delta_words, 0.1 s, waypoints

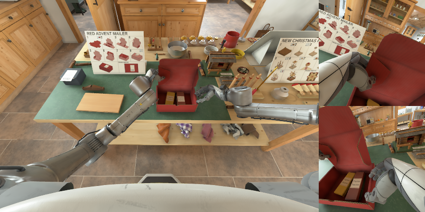R 233 576 481, -71 70 1, 14 13 98, 46, tips 13 19 134, 25 81 135, 6 82 135, -11 82 132. L 24 510 579, 74 57 35, 42 1 -91, 2, tips 19 -49 129, 24 -65 134, 6 -70 135, -11 -75 131. Base. Head 0 54. Camera 1429, 0 81 58, 100 0 0

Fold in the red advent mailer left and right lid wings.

R left 4 down 18 near 1 tipaway 1 close 3t501506500i499504501m501500500r500501500 L right 5 down 4 away 1 tipnear 1 close 2t499484493i498515495m500511496r500507498 B500500500
